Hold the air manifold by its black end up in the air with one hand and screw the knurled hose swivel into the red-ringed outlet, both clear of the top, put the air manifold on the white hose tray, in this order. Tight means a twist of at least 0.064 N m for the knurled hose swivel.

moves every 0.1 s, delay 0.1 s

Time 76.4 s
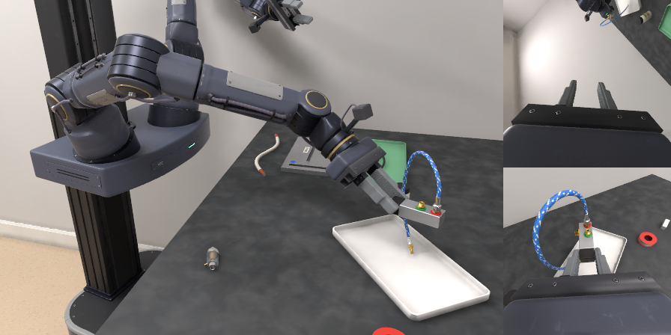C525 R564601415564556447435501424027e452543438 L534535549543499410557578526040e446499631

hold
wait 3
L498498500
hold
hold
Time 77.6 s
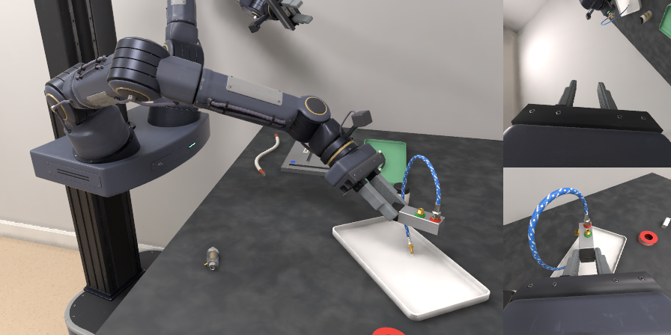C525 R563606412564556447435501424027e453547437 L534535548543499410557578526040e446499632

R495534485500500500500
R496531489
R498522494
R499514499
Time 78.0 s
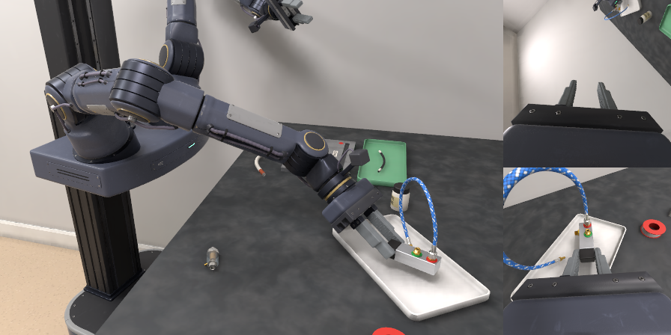C525 R562621406563556447435500424027e453556435 L534535548543499410557578526040e446500632

R499508500
R499503500
hold
hold
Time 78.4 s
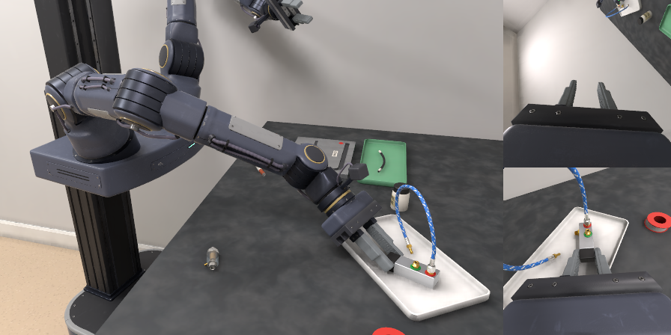C525 R562624406563556447435500424027e454557435 L534535548543499410557578526040e446499632

hold
hold
hold
hold
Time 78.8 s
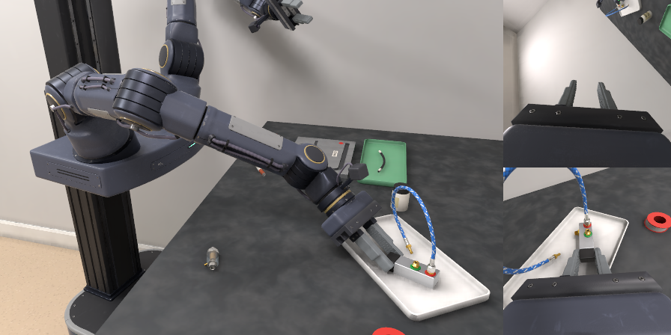C525 R562624406563556447435500424027e454557435 L534535548543499410557578526040e446499632

hold
hold
hold
hold
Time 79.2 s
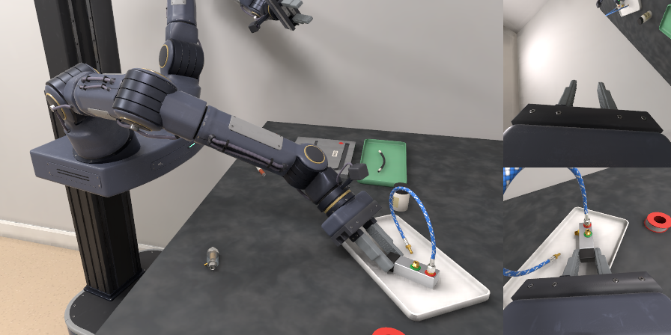C525 R562624406563556447435500424027e454557435 L534535548543499410557578526040e446499632

hold
R499500500500500500514
hold
hold
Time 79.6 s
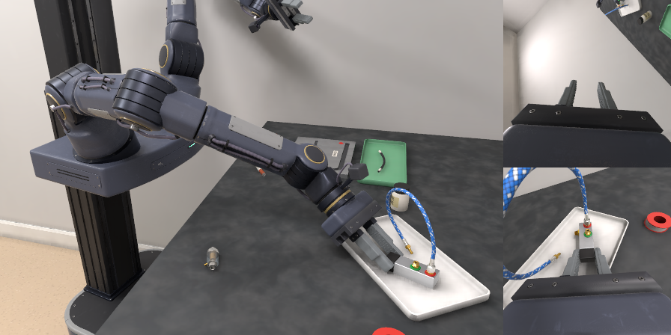C525 R562624406563556447435500424028e454557435 L534535548543499410557578526040e446499632

hold
hold
R497496502
R495494504
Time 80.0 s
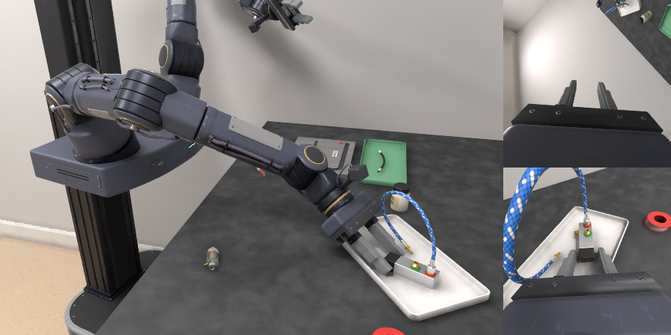C525 R562625406563556447435500424041e454557435 L534535548543499410557578526040e446499632

R491488506
R488483509500500500518
R486475512
R485468513
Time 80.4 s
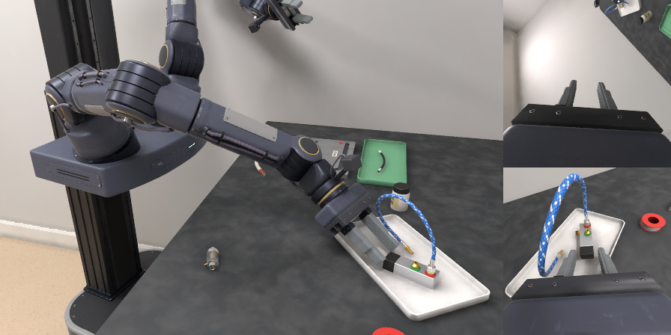C525 R559620409563556447436500424041e451552434 L534535548543499410557578526040e446499632

R486463512
R487462511
R490471509
R493479506
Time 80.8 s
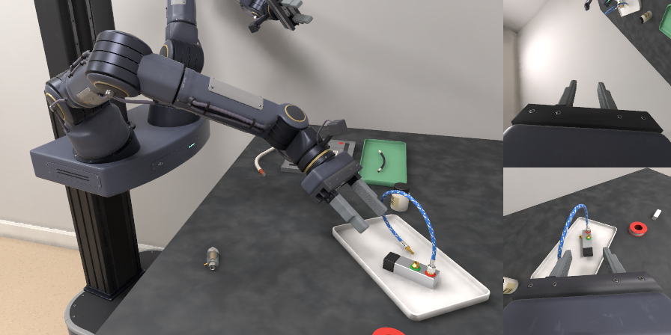C525 R552604414563556447435500424059e444538434 L534535548543499410557578526040e446499632

R496489503
R498496501
hold
hold
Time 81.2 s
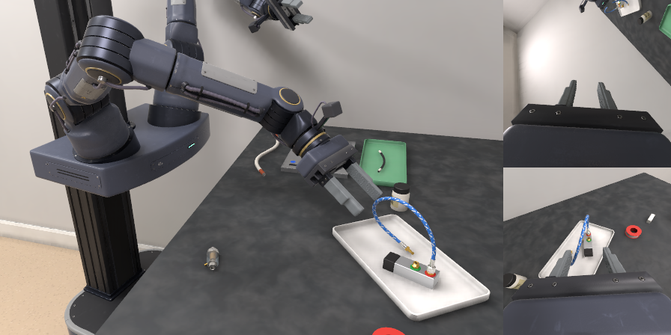C525 R551600415563556447436500424059e442536435 L534535548543499410557578526040e446499632

hold
hold
hold
hold
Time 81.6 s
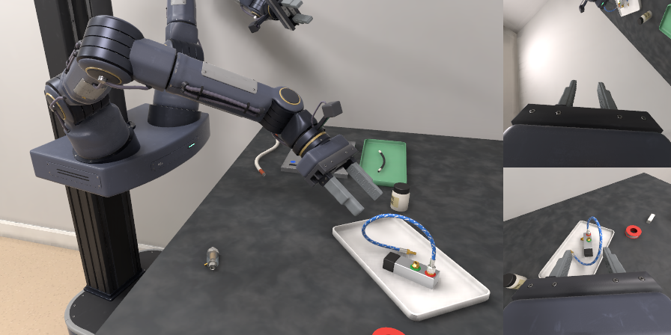C525 R551600415563556447435500424059e442536435 L534535548543499410557578526040e446499632

hold
hold
hold
hold
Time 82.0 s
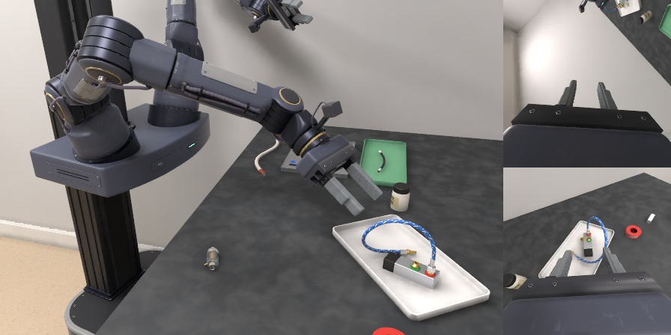C525 R551600415563556447435500424059e442536435 L534535548543499410557578526040e446499632

hold
hold
hold
hold
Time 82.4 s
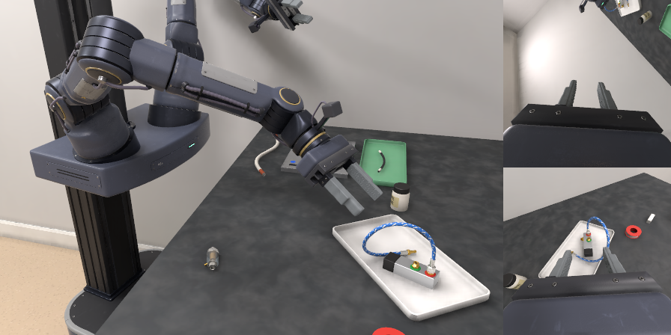C525 R551600415563556447435500424059e442536435 L534535548543499410557578526040e446499632

hold
hold
hold
hold
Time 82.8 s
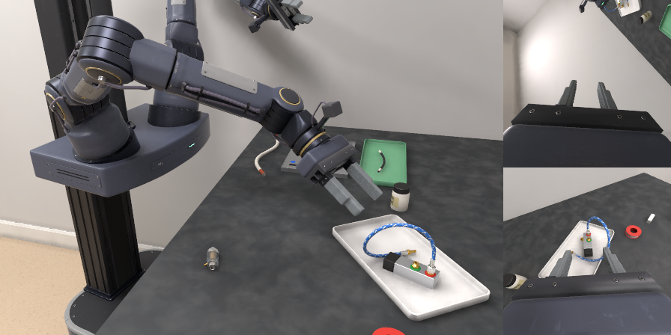C525 R551600415563556447435500424059e442536435 L534535548543499410557578526040e446499632

hold
hold
hold
hold
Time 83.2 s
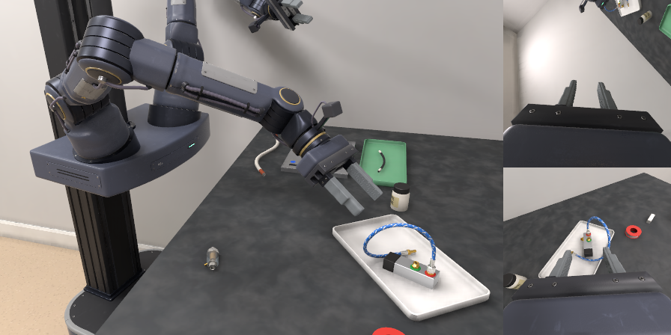C525 R551600415563556447435500424059e442536435 L534535548543499410557578526040e446499632

hold
hold
hold
hold
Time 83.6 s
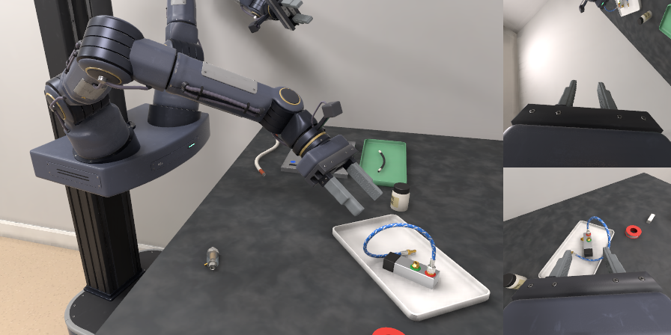C525 R551600415563556447435500424059e442536435 L534535548543499410557578526040e446499632

hold
hold
hold
hold
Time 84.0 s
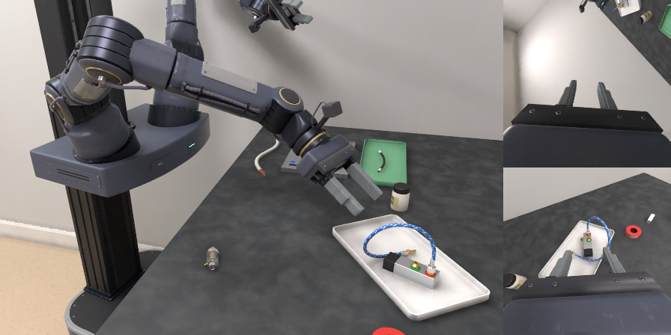C525 R551600415563556447435500424059e442536435 L534535548543499410557578526040e446499632

done
